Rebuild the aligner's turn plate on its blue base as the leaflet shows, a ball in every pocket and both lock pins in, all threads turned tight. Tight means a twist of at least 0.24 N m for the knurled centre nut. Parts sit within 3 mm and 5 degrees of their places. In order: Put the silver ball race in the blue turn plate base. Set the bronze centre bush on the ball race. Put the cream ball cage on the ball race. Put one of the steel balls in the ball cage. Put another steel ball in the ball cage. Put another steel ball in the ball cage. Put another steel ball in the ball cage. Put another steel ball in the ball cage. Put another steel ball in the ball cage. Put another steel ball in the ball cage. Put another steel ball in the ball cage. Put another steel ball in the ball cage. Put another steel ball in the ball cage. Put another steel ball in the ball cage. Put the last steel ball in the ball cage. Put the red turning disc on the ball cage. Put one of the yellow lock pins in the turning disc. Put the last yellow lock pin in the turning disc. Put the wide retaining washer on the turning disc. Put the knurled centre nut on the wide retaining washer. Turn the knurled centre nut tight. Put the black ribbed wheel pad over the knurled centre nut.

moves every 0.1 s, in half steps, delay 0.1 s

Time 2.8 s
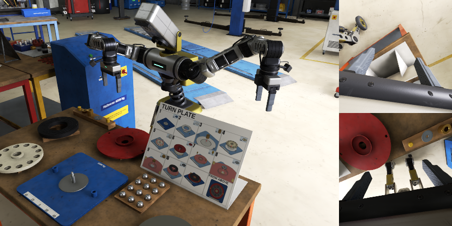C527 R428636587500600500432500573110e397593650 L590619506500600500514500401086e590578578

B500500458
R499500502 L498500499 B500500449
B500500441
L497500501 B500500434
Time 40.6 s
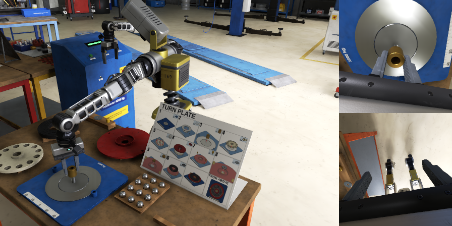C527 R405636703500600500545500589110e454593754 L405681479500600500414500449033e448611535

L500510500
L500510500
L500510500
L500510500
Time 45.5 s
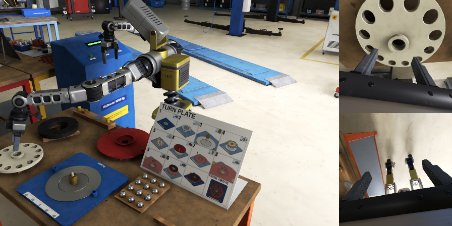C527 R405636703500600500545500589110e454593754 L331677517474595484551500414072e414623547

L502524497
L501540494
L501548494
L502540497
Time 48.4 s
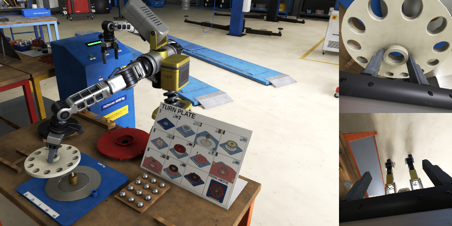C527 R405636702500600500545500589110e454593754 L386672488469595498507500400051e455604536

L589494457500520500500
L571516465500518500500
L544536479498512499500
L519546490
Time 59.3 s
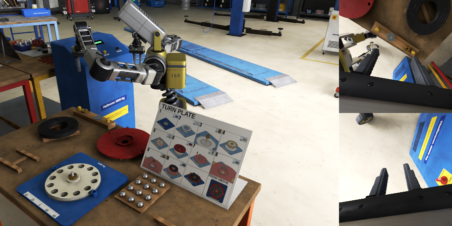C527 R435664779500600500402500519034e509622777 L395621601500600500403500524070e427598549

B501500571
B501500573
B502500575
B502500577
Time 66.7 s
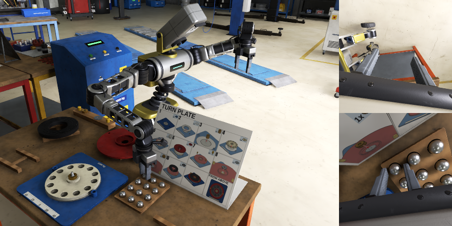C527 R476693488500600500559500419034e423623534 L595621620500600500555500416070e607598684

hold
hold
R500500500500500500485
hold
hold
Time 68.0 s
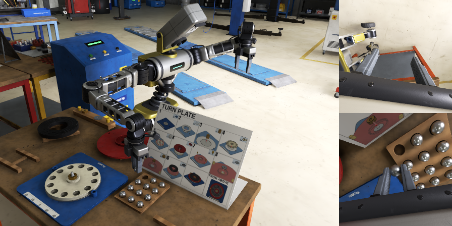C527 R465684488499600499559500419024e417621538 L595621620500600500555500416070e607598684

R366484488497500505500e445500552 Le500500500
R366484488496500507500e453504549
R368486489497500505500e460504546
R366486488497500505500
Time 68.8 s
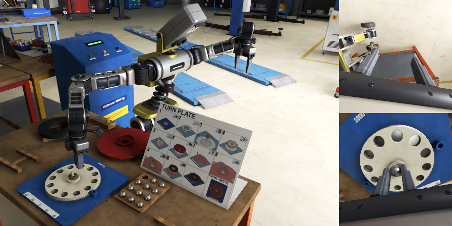C527 R408677483492600494559500420024e400620556 L595621620500600500555500416070e607599684

R373508488497500505500e499506497
R404534491497500505500e505508491
R450560495e505508491 Le500502500
R486560497e507508492
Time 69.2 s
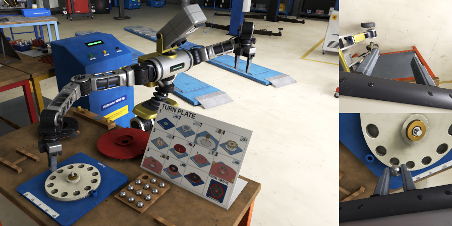C527 R384681481490599492559500419024e399621557 L595621620500600500555500416070e607599683

R499536497
R500516500
R502512501
R502512501
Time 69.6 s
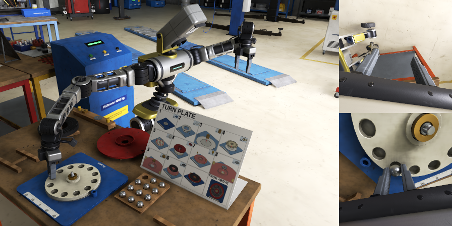C527 R384688481489599492559500420024e400622556 L595621620500600500555500416070e607599683

hold
hold
hold
R501500498500500500511
hold
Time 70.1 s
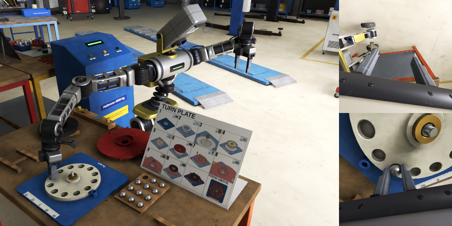C527 R384690481489599492559500420024e400622556 L595621620500600500555500416070e607599683

R500500500
hold
R500492500
R500478500
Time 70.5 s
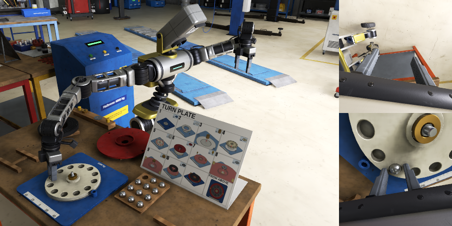C527 R384690481489599492559500420035e401622555 L595621620500600500555500416070e607599683

R509460500
R524442502
R555450501501500498500
R594478501502500497500e502500501
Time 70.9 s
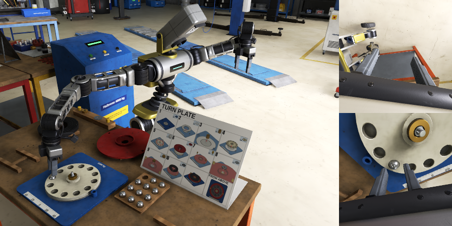C527 R388680481489599492559500419035e399620557 L595621620500600500555500416070e607599683

R619502501505500496500e504504489
R626510501e513502482
R625512502503500495500e518500476
R627514503503500495500e524500470
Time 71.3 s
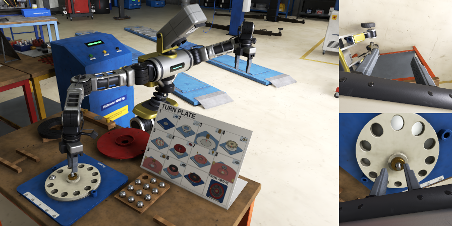C527 R409680481491599493559500419035e401621555 L595621620500600500555500416070e607599683

R627514503505500496500e531500462
R625514502505500496500
R625512502503500495500
R625512502503500495500
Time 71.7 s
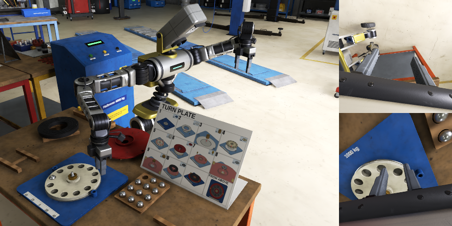C527 R436682481494600496559500419035e407621548 L595621620500600500555500416070e607599683

R626512501503500495500
R626512501503500495500
R623512503503500495500
R614512503e568498458
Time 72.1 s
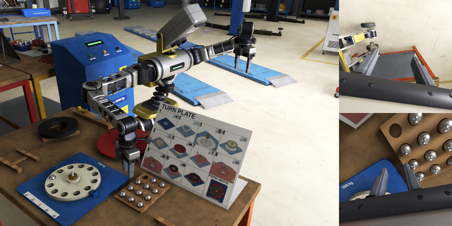C527 R464685482497600498559500419035e419621537 L595621620500600500555500416070e607599683

R594510501502500497500e558496467
R564506500
R534502501
R513500501
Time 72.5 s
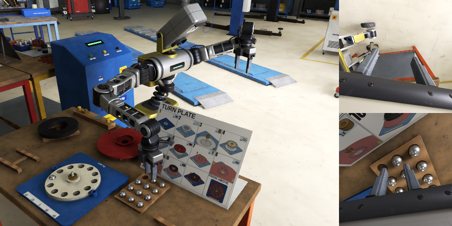C527 R484687482499600500559500419035e431622530 L595621620500600500555500416070e607599684

hold
hold
R498514499
R498528499
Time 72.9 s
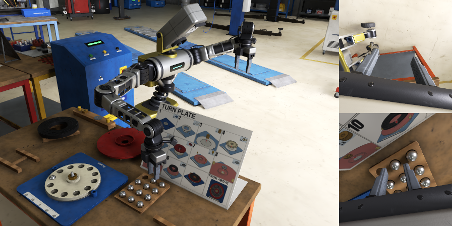C527 R486687482500600500559500419035e432622530 L595621620500600500555500416070e607598684

R500532500
R500528500
R499518502
hold
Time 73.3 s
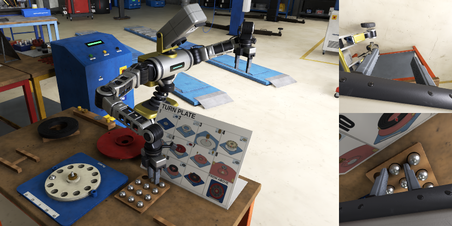C527 R485693482500600500559500419035e433623529 L595621620500600500555500416070e607599684

hold
hold
R500498500500500500485
hold
hold
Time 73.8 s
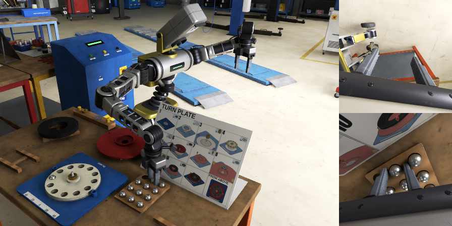C527 R485694482500600500559500419035e433623529 L595621620500600500555500416070e607599684

R500500500500500500493
R500494500
R500482500
R488468500500502500500
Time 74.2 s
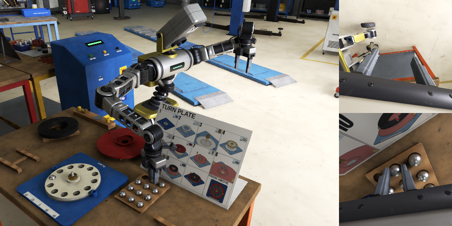C527 R485693482500600500559500419024e433623529 L595621620500600500555500416070e607599684

R464456502500504500500
R430458506501508498500
R396474509501512498500
R374490511500516500500
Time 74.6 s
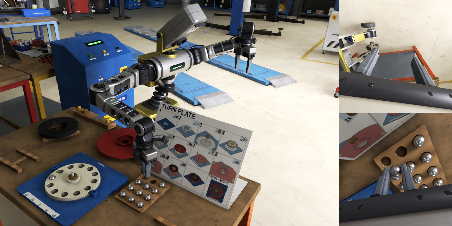C527 R471685483501600500554500416024e422621535 L595621620500600500555500416070e607599684

R369496512500516500500
R369494512502516501500
R369494512502516501500
R369496512500516500500e448504558 Le500500500
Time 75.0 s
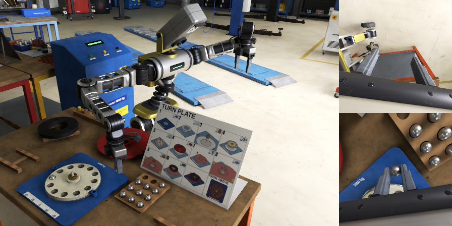C527 R446684486500600500545500411024e409620545 L595621620500600500555500416070e607599684

R369494512500518500500e455506555
R369494512500518500500e463504548
R367494511499516502500e471500543
R367494511499516502500e477500535
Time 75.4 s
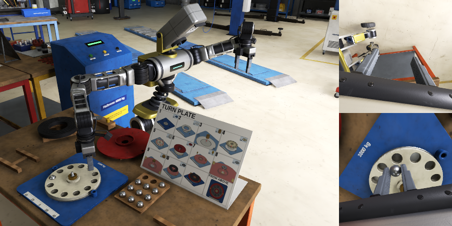C527 R418683489501600500533500406024e400621557 L595621620500600500555500416070e607599684

R370494511501516503500e485500526
R387508509502514501500e495502513
R417528508500510500500e498504503
R451536504499506502500e500504500
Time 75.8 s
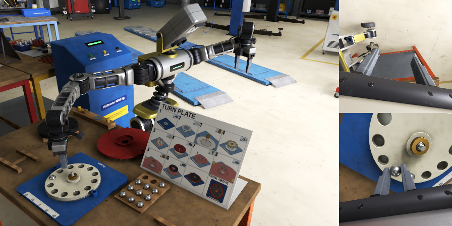C527 R392683491501600501523500403024e396621562 L595621620500600500555500416070e607599684

R481526501e502506497
R498516499
R501514498
R500512500
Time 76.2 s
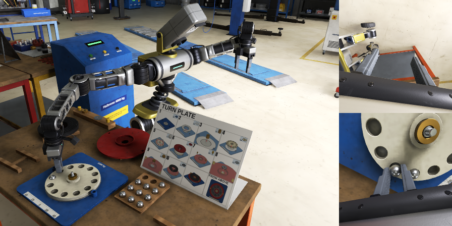C527 R388689491500600500521500402024e396622562 L595621620500600500555500416070e607598684

hold
hold
hold
R500500500500500500511
hold
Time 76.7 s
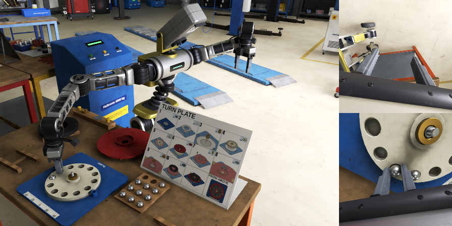C527 R388690491500600500521500402024e396622562 L595621620500600500555500416070e607598684

hold
hold
R500492500
R500478500
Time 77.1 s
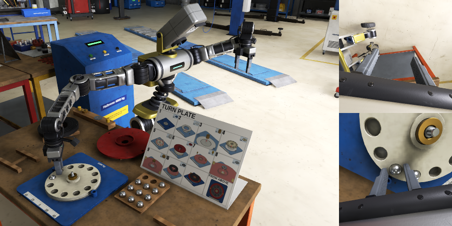C527 R388690491500600500521500402035e396622562 L595621620500600500555500416070e607598684

R507462500
R522446499500496500500
R552450493500492500500
R588476488500488500500e504498489
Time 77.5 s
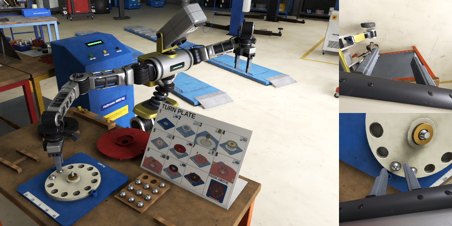C527 R390682491500600500522500402035e396621563 L595621620500600500555500416070e607598684

R613502484500484500500e511504476
R618512482501482498500e518502469
R618514482501482498500e524500463
R619514485500482500500e529500457
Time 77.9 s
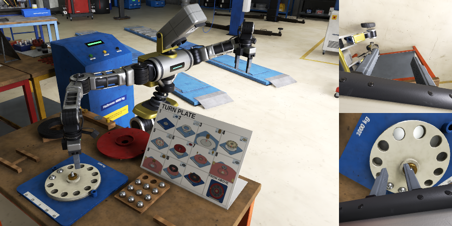C527 R412680488500600500533500405035e398620559 L595621620500600500555500416070e607599683

R620514483500482500500e536500454
R618514482500484500500e542502450
R617514484500484500500
R617514484500482500500
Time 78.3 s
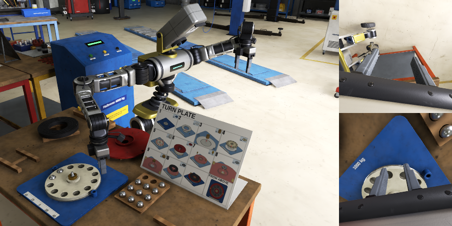C527 R437683484500600500545500411035e406621549 L595621620500600500555500416070e607599683

R616514483501482498500
R607514485499484497500
R587510490498488499500
R558506492500492500500
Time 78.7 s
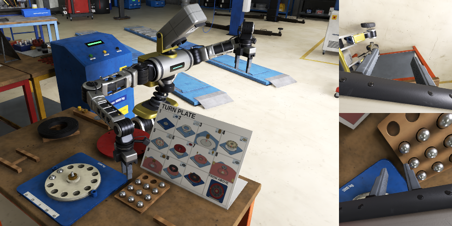C527 R462686481500600500556500417035e418621537 L595621620500600500555500416070e607599683

R531502495500496500500
R513502498
hold
hold
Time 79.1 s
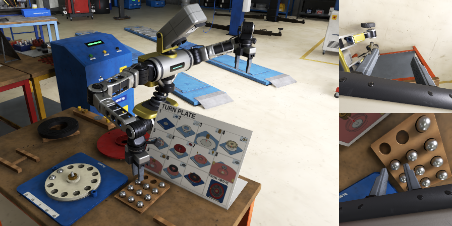C527 R470687480500600500559500419035e424622534 L595621620500600500555500416070e607599683

R498514499
R498528499
R500532500
R500526500
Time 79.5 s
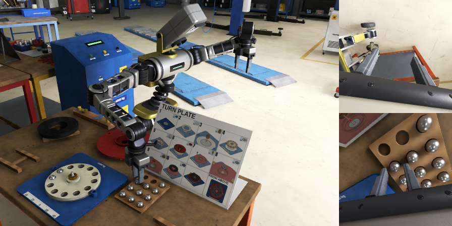C527 R470690480500600500559500419035e424623534 L595621620500600500555500416070e607599683

R499516502
hold
hold
hold
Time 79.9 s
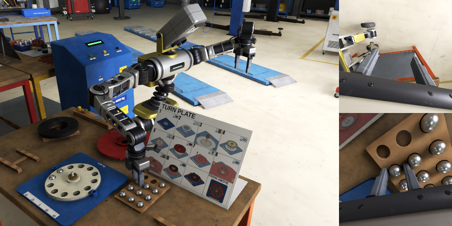C527 R470694480500600500559500419035e425623533 L595621620500600500555500416070e607599683

R500500500500500500485
hold
hold
R500500500500500500493
R500494500
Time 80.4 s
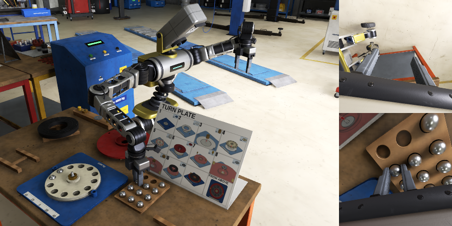C527 R470694480500600500559500419024e425623533 L595621620500600500555500416070e607599683

R500482500
R494462499
R483442497
R453444494498500503500
